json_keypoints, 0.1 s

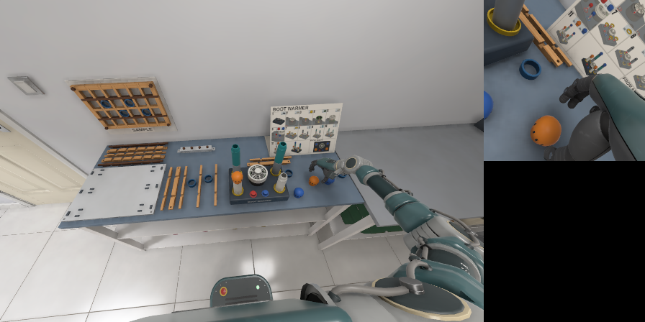R 548 -439 92, 0 1 -100, 94 34 0, 64, tips 15 7 124, 24 87 126, 6 87 125, -10 40 66, -22 40 59. Base. Camera 129 -14 787, 62 -5 -78, -9 -100 0
{"arm": {"points": [548.2, -440.2, 211.6, 508.3, -453.6, 91.6, 587.7, -424.8, 91.7], "thumb": [14.9, 7.1, 124.1], "index": [23.7, 86.5, 125.7], "middle": [6.2, 86.7, 125.3], "ring": [-9.7, 40.3, 65.8], "little": [-21.8, 39.6, 59.4]}, "base": [0.0, 0.0, 0.000]}

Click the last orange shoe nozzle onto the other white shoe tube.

{"arm": {"points": [552.3, -444.7, 207.3, 512.2, -459.1, 87.4, 591.8, -430.7, 87.2], "thumb": [15.0, 6.6, 124.1], "index": [23.7, 87.1, 125.7], "middle": [6.4, 86.7, 125.3], "ring": [-9.7, 40.2, 65.9], "little": [-21.7, 39.6, 59.5]}}
